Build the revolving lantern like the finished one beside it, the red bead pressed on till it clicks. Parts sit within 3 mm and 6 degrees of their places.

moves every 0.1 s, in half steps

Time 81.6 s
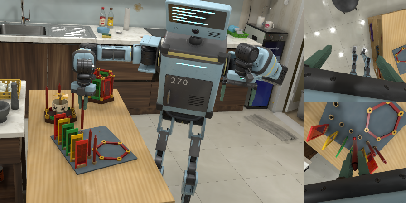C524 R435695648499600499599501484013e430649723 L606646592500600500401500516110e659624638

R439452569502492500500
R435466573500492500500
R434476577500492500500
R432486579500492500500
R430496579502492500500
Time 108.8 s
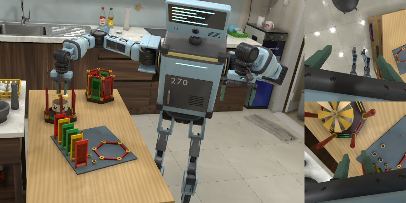C524 R398706706500600500600500496028e437640770 L606646592500600500401500516110e659624638

R508496452500536500500
R508498452500536500500
R508500454500534500500
R508502454500534500500
R508504452500536500500
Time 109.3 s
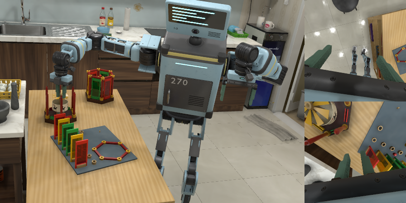C524 R400706693500600500593500463026e433642761 L606646592500600500401500516110e659624638

R508504452500536500500
R508506454500534500500
R508508454500534500500
R508508452500536500500
R508512452500536500500
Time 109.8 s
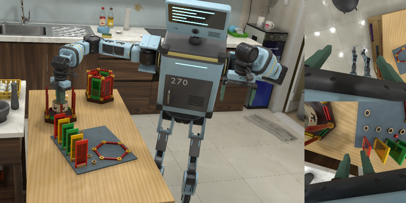C524 R402707680500600500576500434026e430645750 L606646592500600500401500516110e659624638

R508516454500534500500
R508522456500532500500
R506528460500530500500
R505530474500520500500
R502526490
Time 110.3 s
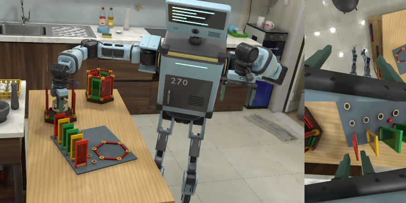C524 R403714669500600500555500416026e429649740 L606646592500600500401500516110e659624638

R500518500
hold
hold
hold
R500508498
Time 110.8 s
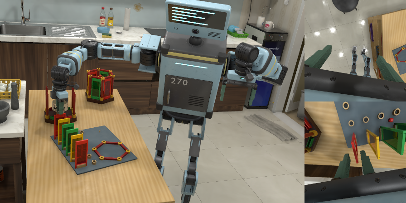C524 R403716669500600500554500416026e429649740 L606646592500600500401500516110e659624638

R498518498
R498528500
R500532500
R500528500
R500518500498502502500
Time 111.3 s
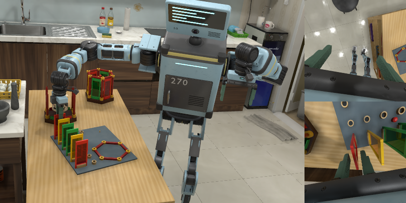C524 R403723668500600500554500416026e429651738 L606646592500600500401500516110e659624638

R500508500
R500502502500500500500
R500500500
R500500500500500500474
R500500500
hold
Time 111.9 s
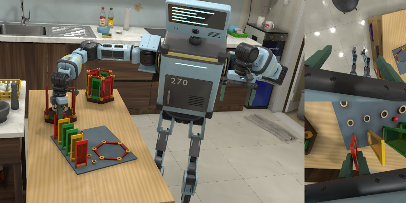C524 R403724668499600499554500416006e429651738 L606646592500600500401500516110e659624638

hold
hold
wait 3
R500488500
R500472500
R500450500
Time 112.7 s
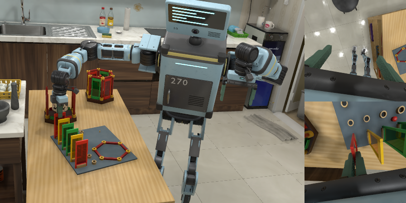C524 R403721668499600499554500416005e429650739 L606646592500600500401500516110e659624638

R498432504
R495416512500498500500
R493408524
R488408537500496500500
R482414549
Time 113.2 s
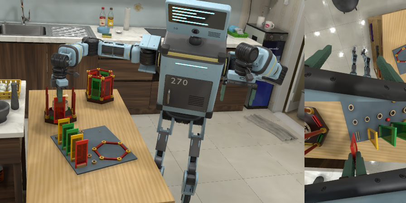C524 R402701672499600499555500416005e429646745 L606646592500600500401500516110e659624638

R479422559502494498500e504490540
R475430567502494498500e508496542
R473440575500494500500
R472448581500492500500
R470454585500492500500
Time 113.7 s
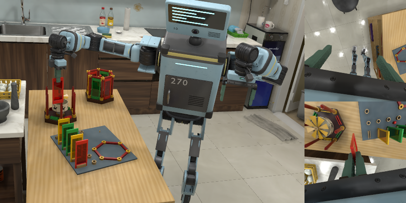C524 R395681693500600499560500420005e432643758 L606646592500600500401500516110e659624638

R468462590502492500500
R468472590502492500500
R468478592500492500500e525466553
R466482594500492500500e528450551
R466486596500492500500e528452545
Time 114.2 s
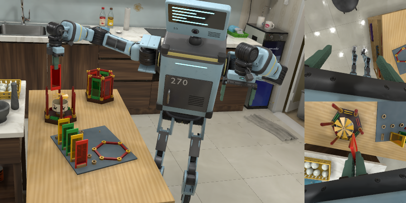C524 R386673718500600500566500425005e438636772 L606646592500600500401500516110e659624638

R466492596500492500500e528466539
R466498594500492502500
R470506585500492502500
R473512571500494500500
R482518549502496500500
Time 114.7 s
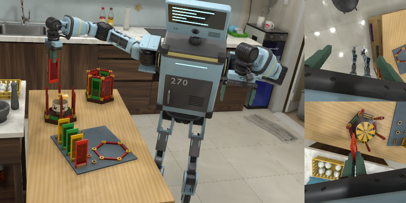C524 R378673742500600499571500430005e443631780 L606646592500600500401500516110e659624638

R491520526
hold
R500502502
R500500500
hold
R500504498
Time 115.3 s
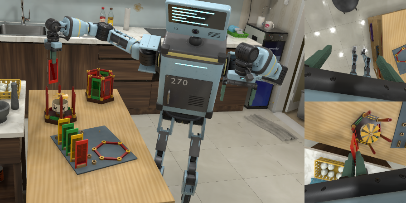C524 R377676745500600500572500431005e444631781 L606646592500600500401500516110e659624638

R498516498
R498536498498500500500
R498562498e500522508
R500584498e500526508
R500594498e498526504
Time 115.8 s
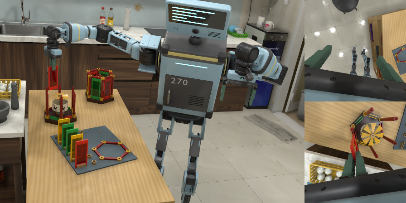C524 R377689745500600499572500431005e444635782 L606646592500600500401500516110e659624638

R500596500e496526500
R500590500e496524498
R500582500e494520494
R500560500e496516494
R500538500
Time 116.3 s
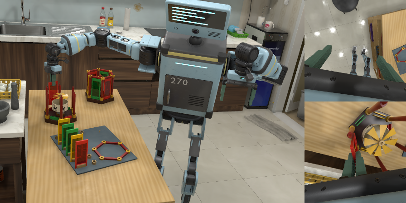C524 R377712744500600499572499431005e442641781 L606646592500600500401500516110e659624638

R500516500
hold
R500500500
hold
hold
R500504500
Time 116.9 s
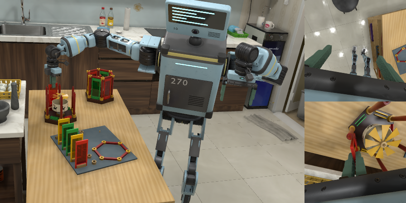C524 R377714744500600499572499431005e442642780 L606646592500600500401500516110e659624638

R500508500
R500508500
R500506500
R500508500
R500510500
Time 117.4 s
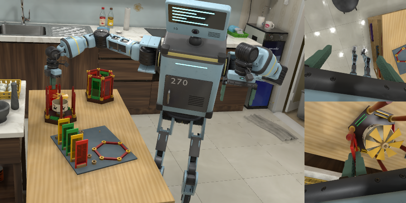C524 R377716744500600499572499431005e442642780 L606646592500600500401500516110e659624638

R500500500
hold
hold
hold
hold
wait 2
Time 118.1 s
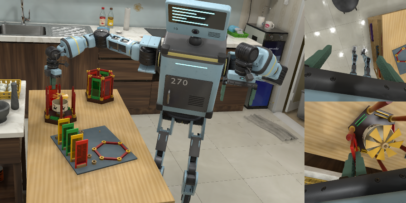C524 R377716744500600499572499431005e442642780 L606646592500600500401500516110e659624638

R500496500
R500492502
R502492502
R502496500
R500500500
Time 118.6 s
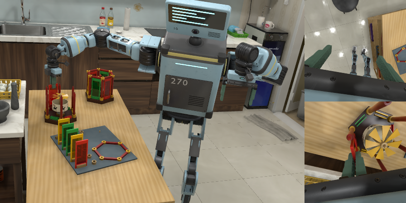C524 R377715745500600499572499431005e442642780 L606646592500600500401500516110e659624638

R500504500
R500508500
R500510498
R500510500
R500500500
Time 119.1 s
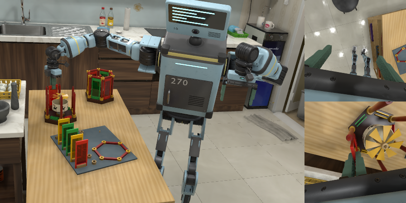C524 R377716745500600499572500431005e442642780 L606646592500600500401500516110e659624638

hold
hold
hold
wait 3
R500496500
R500492500
